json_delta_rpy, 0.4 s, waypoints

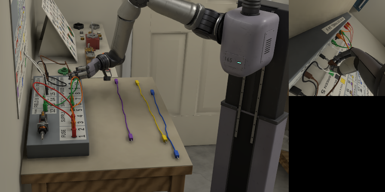R 445 -502 986, 68 -70 -20, 73 68 7, 8, tips 12 28 105, 20 48 106, 5 50 105, -8 36 47. Base. Camera 1588 753 1700, -71 -56 -42, -64 77 5

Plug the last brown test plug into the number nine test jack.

{"arm": {"position": {"x": 3.1, "y": -2.5, "z": -6.1}, "rotation": {"roll": -0.6, "pitch": -1.6, "yaw": -16.5}, "grip": 0.00, "thumb": {"thumb_x": 1.5, "thumb_y": 14.9, "thumb_z": -5.0}, "index": {"index_x": -2.5, "index_y": -9.8, "index_z": -4.0}, "middle": {"middle_x": -0.3, "middle_y": -5.9, "middle_z": -2.6}, "ring": {"ring_x": 0.0, "ring_y": -0.7, "ring_z": 0.9}}, "base": {"forward": -0.4, "left": 0.3, "turn_left": 0.0}}
